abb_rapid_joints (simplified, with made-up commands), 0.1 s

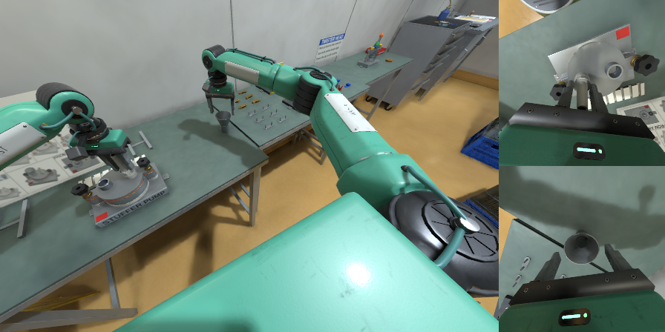R joints 90 27 -85 57 87 -94 66, 771 -249 110, 0 0 -100, 59 80 0, 88. L joints 88 35 -81 98 -91 98 -139, 600 150 131, 0 0 -100, 36 93 0, 32. Torso joints 582. Base. Camera 124 -37 528, 56 -31 -77, -48 -88 0
T_ROB_R: MoveAbsJ [89.6,27.1,-85.3,57.0,87.0,-93.5,66.2], v10, fine, tool0;
T_ROB_R: g_MoveTo 87.9;
T_ROB_L: MoveAbsJ [87.7,35.4,-80.8,98.0,-91.0,98.0,-138.9], v10, fine, tool0;
T_ROB_L: g_MoveTo 31.9;
Set_torso [581.6];
Set_base [0.0,0.0,0.0];

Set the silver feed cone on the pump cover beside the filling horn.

T_ROB_R: MoveAbsJ [89.6,27.5,-85.6,58.3,86.1,-92.9,67.1], v60, fine, tool0;
T_ROB_L: MoveAbsJ [88.0,35.4,-80.6,97.9,-90.7,98.4,-138.9], v20, fine, tool0;
Set_base [-0.1,0.0,0.0];
